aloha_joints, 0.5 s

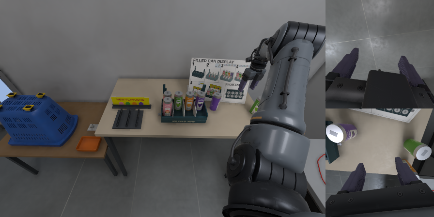R joints 14 122 -103 61 -6 61 -47, -45 -875 1021, 0 1 -100, -82 -57 0, 68. L joints 28 -5 -9 68 0 -96 9, 584 153 746, 0 0 -100, 0 -100 0, 94. Torso joints 386. Base. Head -70 45. Camera 187 -77 1523, 24 -67 -71, -94 -34 0
[0.493, -0.081, -0.149, 1.180, 0.006, -1.679, 0.164, 1.00, 0.241, 2.135, -1.799, 1.057, -0.101, 1.066, -0.814, 0.73, 0.386, 0.000, 0.000, 0.000, -1.227, 0.784]

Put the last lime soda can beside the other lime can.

[0.494, -0.081, -0.151, 1.179, 0.007, -1.679, 0.164, 1.00, 0.425, 2.050, -2.009, 0.834, -0.072, 1.169, -0.859, 0.73, 0.386, 0.000, 0.000, 0.000, -1.226, 0.784]
